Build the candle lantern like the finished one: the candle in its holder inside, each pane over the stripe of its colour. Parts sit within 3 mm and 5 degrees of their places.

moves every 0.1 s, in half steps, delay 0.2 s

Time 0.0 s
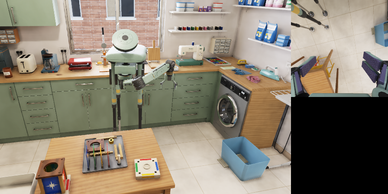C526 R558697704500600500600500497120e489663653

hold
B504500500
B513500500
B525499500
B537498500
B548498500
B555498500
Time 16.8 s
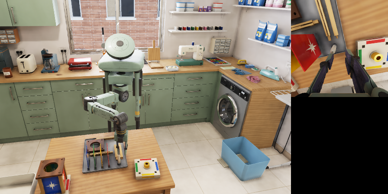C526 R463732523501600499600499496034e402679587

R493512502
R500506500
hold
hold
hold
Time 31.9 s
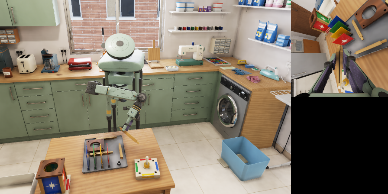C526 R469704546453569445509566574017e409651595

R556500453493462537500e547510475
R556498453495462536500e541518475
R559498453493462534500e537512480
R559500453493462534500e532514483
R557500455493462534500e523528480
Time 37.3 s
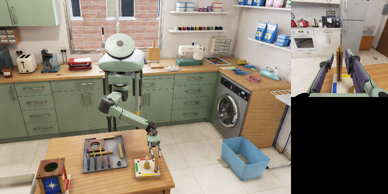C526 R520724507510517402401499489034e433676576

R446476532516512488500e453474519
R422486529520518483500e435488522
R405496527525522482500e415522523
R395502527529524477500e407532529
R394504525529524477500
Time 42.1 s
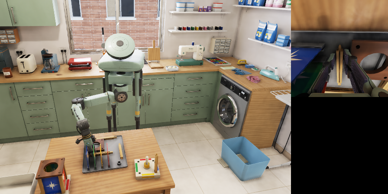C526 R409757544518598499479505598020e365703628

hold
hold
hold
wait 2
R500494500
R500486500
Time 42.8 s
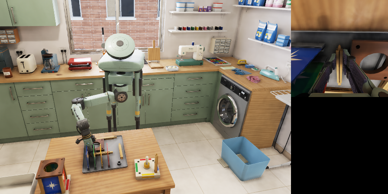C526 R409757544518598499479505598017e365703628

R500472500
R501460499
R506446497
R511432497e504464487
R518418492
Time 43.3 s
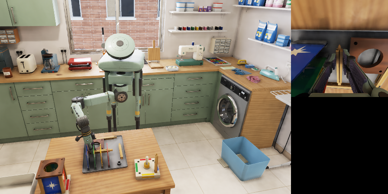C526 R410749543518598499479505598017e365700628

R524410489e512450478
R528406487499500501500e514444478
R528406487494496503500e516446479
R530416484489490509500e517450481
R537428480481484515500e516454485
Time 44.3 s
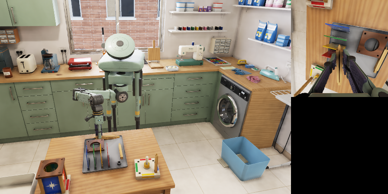C526 R428711534501597477458522588017e373676618

R576500461463470526500e528482469
R576498461463470526500e531480469
R577498462463470526500e532484467
R577498462463470526500e538486464
R577498462465472527500e539486463
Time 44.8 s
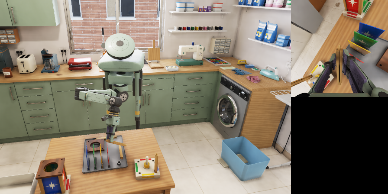C526 R449710523489582444429533562017e380670610

R577498462465472527500e543488461
R575498462463470526500e539494465
R575500462464470524500e539500465
R577500462463470526500
R576504464465472527500
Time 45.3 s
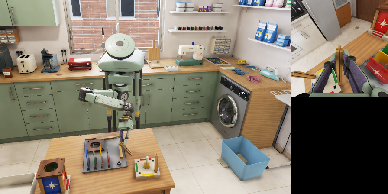C526 R470709513491555417408527528017e391667599

R572512465466472526500
R565522467467472524500
R555530472470476521500
R539532481478482515500
R524528489486488509500
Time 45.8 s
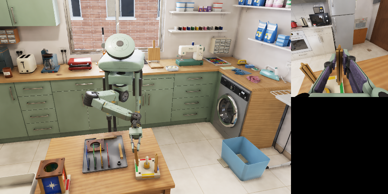C526 R488712504503528404400509499017e403670589

R510522495
R503514497499500501500
hold
hold
R497500500500500500500
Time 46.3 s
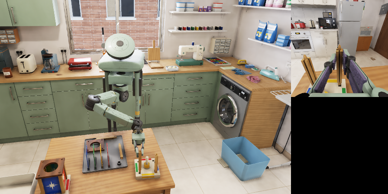C526 R495718502511517402401500489017e407676585

hold
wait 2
R500502500
R499506499
R499510499500498500500
R500510500
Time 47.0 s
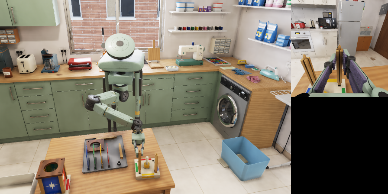C526 R495718502511517402401500489017e407676585

R500510500
R501510499
R501510499
R500512500
R499512501e504500498
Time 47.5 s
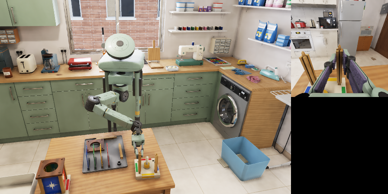C526 R495721501512517402401500488017e406678585

R499512501
R500512500
R500512500
R500510500
R500508500
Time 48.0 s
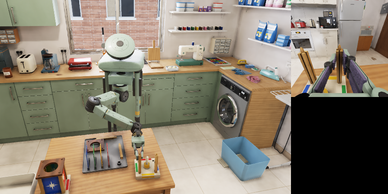C526 R495724501512517402401500488017e407679584

R500506500
hold
R500502500
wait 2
R500502500500500500517
hold
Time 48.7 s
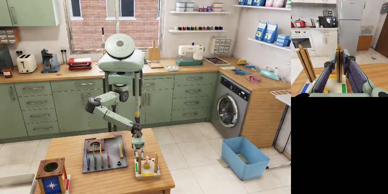C526 R495726501512517402401500488017e407680584

hold
hold
hold
hold
R500498503
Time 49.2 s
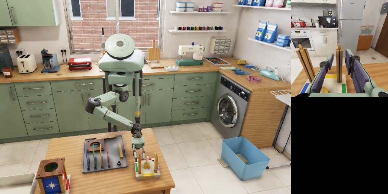C526 R495726501512517402401500488035e407681584

R499494507
R497486516
R496476526
R492472533507500501492
R486476536514500502500
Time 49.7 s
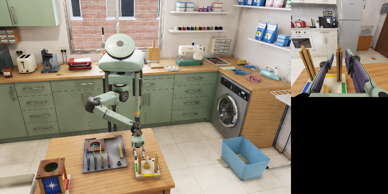C526 R494725503512517402401500488034e407679585

R479488538524500506500
R472508537537498507500e465468533
R466522537546498506500e458480535
R464530537550498507500e462494530
R461532537553498510500e467494527
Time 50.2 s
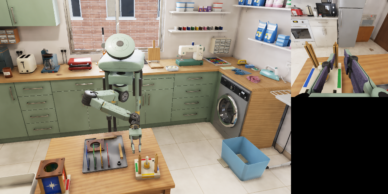C526 R489722514511539409401499488027e400670591

R461534537553496510500e477492522
R462532539551496509500e479510514
R462532539553498507500e486516506
R462534539554498509500
R459532539554498509500
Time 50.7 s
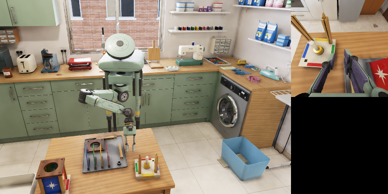C526 R478730525509578438401498484026e391669598

R461532540553498510500
R461532540554498511500
R462532539553498510500e517512481
R464532537550498507500
R466534534544498508500
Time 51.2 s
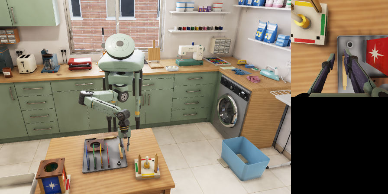C526 R468739536502599485402499480026e392672597

R475536528534498507500
R484532521522500506500
R492524512510500504500
R497516503
R499506501500500500500
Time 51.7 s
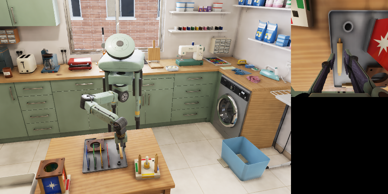C526 R461748544497599516402500479026e394678593

Re503494500
R500500500
hold
hold
hold
R500508503
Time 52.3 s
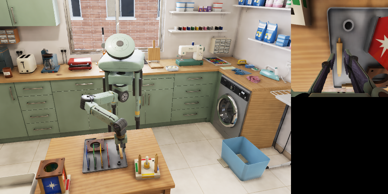C526 R460749544497599517402500479026e394679592

R499516504
R499520504
R499518504e501502499
R499522504
R499522504
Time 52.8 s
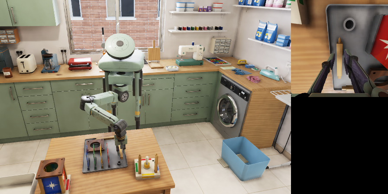C526 R460752545497599517402500479026e394681592

R500520503
R499512501
hold
hold
R500500500501500501474
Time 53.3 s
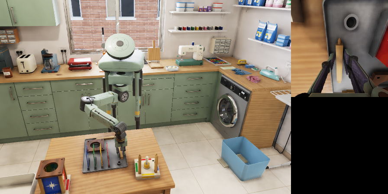C526 R460757545496599517402500479026e394683592

hold
R500500500500500500500
R500500500
hold
hold
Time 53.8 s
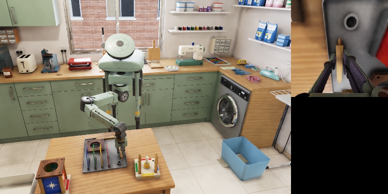C526 R460757546496598517402500479018e394683592

hold
hold
R500492500
R500484500
R501472499
R504460498497500500500e500474506
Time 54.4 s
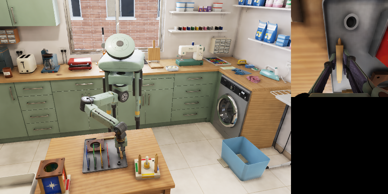C526 R460757546496598517402500479017e394682592

R511448497489502498500e495466512
R520442496480502495500e488464519
R529436491466502493500e486458525
R539434487456502492500e484454529
R546428485450502493500e487452529
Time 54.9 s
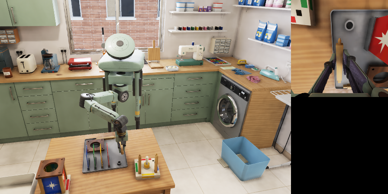C526 R463745545498600508402500480017e393675595

R549432485449502491500e488474522
R553438483446502491500e492498509
R560448481444502490500
R568464481447502490500
R575480479447502490500e534512466
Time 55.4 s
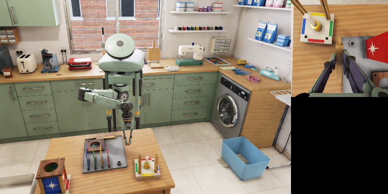C526 R475726541504592462402497482017e390667601

R580490478446502491500e547536448
R582496477446504491500e562536440
R584496479446504491500
R584496479446502491500
R577500481449502491500
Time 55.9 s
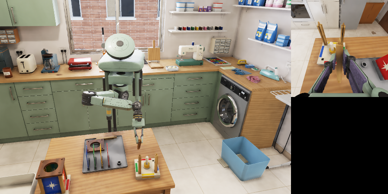C526 R496721535510561421401498486017e401671590

R567504482456502492500
R550508489467502495500
R531512493479502497500
R514512496
R504510498497500500500
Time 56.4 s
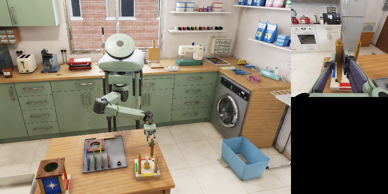C526 R516721530511522403401500489017e424679578

R500506500
hold
hold
hold
hold
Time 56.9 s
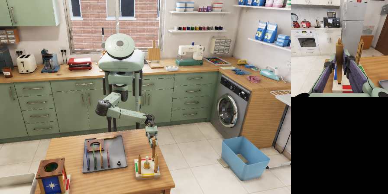C526 R518723530511517402401500489017e427681576

R499502499
R500506497
R501508499
R501510501
R500510500
R500510500
R500510500
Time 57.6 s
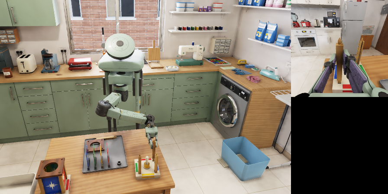C526 R518725530511517402401500489017e427682576

R500512500
R500512500
R500510500
R500510500
R500512500
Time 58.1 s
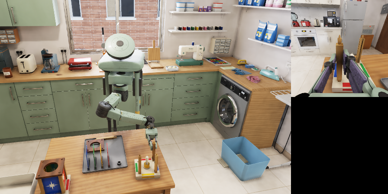C526 R518728530511517402401500489017e428684576

R500510500
R500508500
R500506500
hold
hold
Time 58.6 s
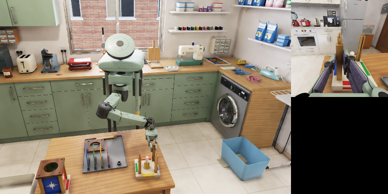C526 R518730529511517402401500489017e428686575

R500502500500500500517
hold
hold
hold
hold
hold
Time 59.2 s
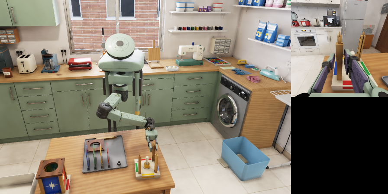C526 R518731529511517402401500489031e428686575

R500498503
R500494508
R498486517
R496476526e500480503
R486472533506504500494
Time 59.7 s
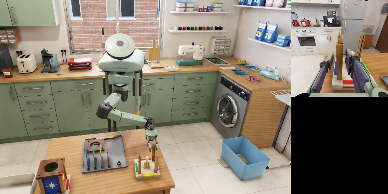C526 R518731530511517402401500489034e428686575

R472474540511510499500
R454484542518516498500
R434498546527524494500
R419512548534530493500e461502510
R412520550538534491500e461472516
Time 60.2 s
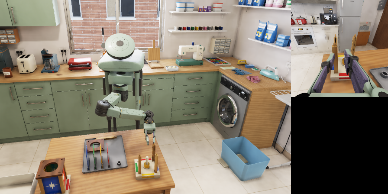C526 R511724540505525403400502495028e425682577

R408522551538536488500e462450525
R408522551539538487500e452440532
R406524550539538484500e444436544
R406524553537538483500e429456549
R408522554536538481500e415496550
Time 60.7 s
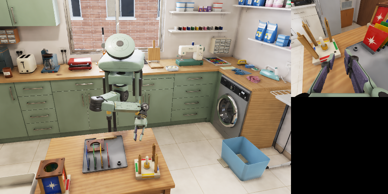C526 R490728552484553417403508523028e413674582

R409522550534538480500e411502560
R409524550533540476500e405496576
R413522551530540476500e408514578
R415520550530538476500e405536587
R412522550528540474500e407548600
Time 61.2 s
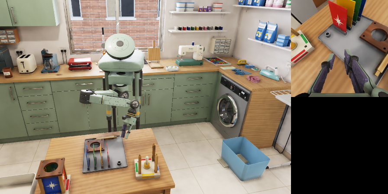C526 R463735568473582450422511561028e390669599

R415520550527540473500e416550610
R415520550527540473500
R417520547524538473500
R423522546520538475500
R435524539516532479500
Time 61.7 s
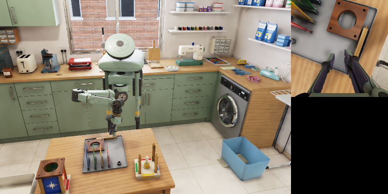C526 R439740582483597483452507588028e366682628

R450528528513524485500
R468528517509516490500e491524551
R486522509504508496500e497510524
R494514503
hold
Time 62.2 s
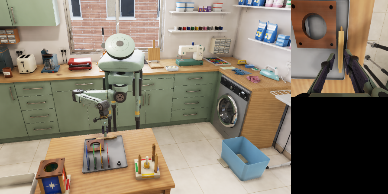C526 R424747591500600499478501598028e359694654

hold
hold
R500500500
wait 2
R500508500
R500516500
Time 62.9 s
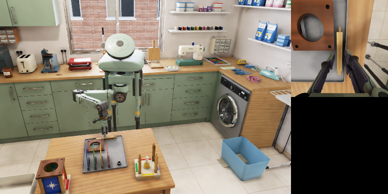C526 R423749592500600499479501598028e358695655

R500520500
R500522500
R500520500
R500516500
R500510500
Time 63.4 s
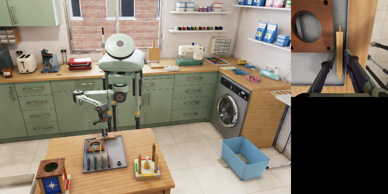C526 R423753592500600499479500598028e358697655

hold
hold
R500498500500500500472
hold
R500500500
hold
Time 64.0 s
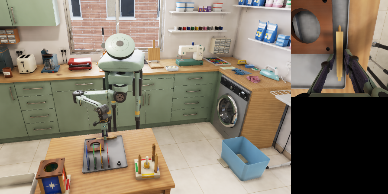C526 R423755592500600499479501598026e358699655

hold
hold
hold
hold
R500494500
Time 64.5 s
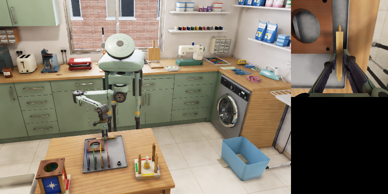C526 R423755592500600499479501598017e358699655

R500486500503500500500
R500474500
R503466497499498501500
R509458490495494506500
R520452481491490513500e508452456
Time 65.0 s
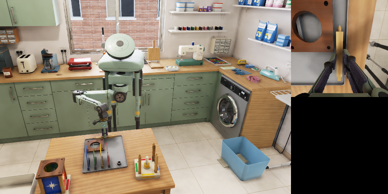C526 R423751592500600500479500598017e358697654

R535452467486484522500
R547454457480478528500
R553454448476472530500
R555456445472470531500
R557462446472472531500
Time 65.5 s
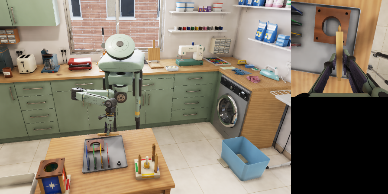C526 R432738583482597486464507593017e362684639

R559468443470470530500
R558480442470468530500e568446419
R561488442469468528500e574452424
R564492442469468526500e577462430
R562496443469468526500
